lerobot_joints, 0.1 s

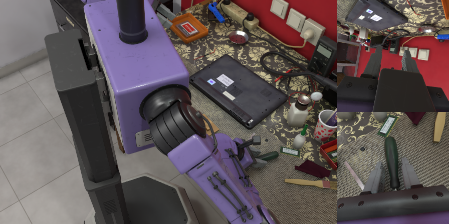R joints 36 52 85 122 -45 88 75, 403 -160 19, 77 -4 -64, -4 -100 0, 36. L joints 71 138 72 132 144 39 -107, 296 424 202, 68 -46 -58, 56 83 0, 42. Torso joints 785. Base. Camera -107 -685 1096, 21 59 -78, 94 -34 -1
{"right_j1.pos": 35.6, "right_j2.pos": 52.1, "right_j3.pos": 84.5, "right_j4.pos": 122.2, "right_j5.pos": -45.2, "right_j6.pos": 88.3, "right_j7.pos": 75.3, "right_grip.pos": 38, "left_j1.pos": 70.6, "left_j2.pos": 138.4, "left_j3.pos": 72.3, "left_j4.pos": 131.6, "left_j5.pos": 144.1, "left_j6.pos": 38.8, "left_j7.pos": -107.0, "left_grip.pos": 45, "t1.pos": 784.5, "forward.pos": 0.0, "left.pos": 0.0, "turn_left.pos": 0.0}

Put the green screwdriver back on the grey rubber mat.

{"right_j1.pos": 36.1, "right_j2.pos": 52.6, "right_j3.pos": 84.7, "right_j4.pos": 123.6, "right_j5.pos": -44.7, "right_j6.pos": 89.0, "right_j7.pos": 74.4, "right_grip.pos": 38, "left_j1.pos": 70.7, "left_j2.pos": 138.3, "left_j3.pos": 72.2, "left_j4.pos": 131.5, "left_j5.pos": 144.1, "left_j6.pos": 38.9, "left_j7.pos": -107.0, "left_grip.pos": 45, "t1.pos": 784.5, "forward.pos": 0.1, "left.pos": 0.0, "turn_left.pos": 0.0}
